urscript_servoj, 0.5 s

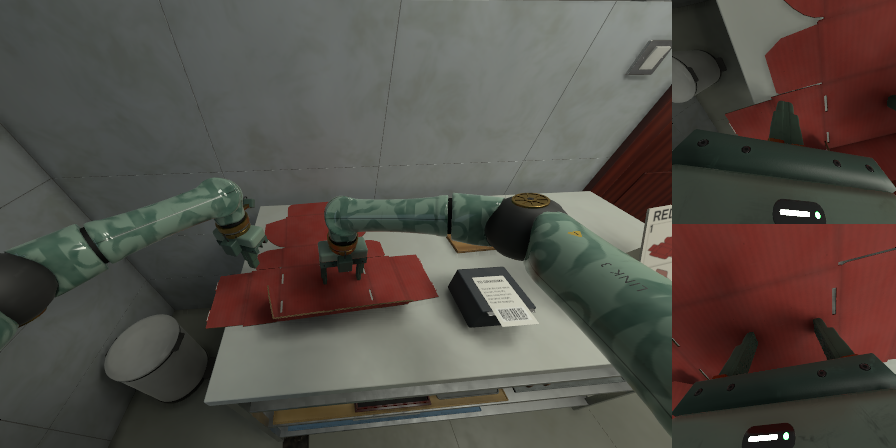R joints 93 13 -103 77 112 -89 86, 533 -49 815, -1 0 -100, 7 -100 0, 79. L joints 85 32 -83 78 112 -100 52, 574 181 845, 0 -8 -100, -40 -91 8, 0. Torso joints 272. Base. Head -4 41. Camera 175 -6 1315, 75 -6 -66, -8 -100 0
servoj([1.6169, 0.2335, -1.7939, 1.3352, 1.9630, -1.5465, 1.5071]) # right
rq_move(72) # right
servoj([1.4777, 0.5582, -1.4465, 1.3575, 1.9468, -1.7391, 0.9081]) # left
rq_move(255) # left
set_torso([0.272])
set_base([0.000, 0.000, 0.0000])
set_head([-0.0773, 0.7192])

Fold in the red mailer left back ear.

servoj([1.5948, 0.2283, -1.7976, 1.3161, 1.9533, -1.5349, 1.4867]) # right
rq_move(71) # right
servoj([1.4538, 0.4748, -1.4584, 1.1038, 1.8785, -1.7354, 0.7962]) # left
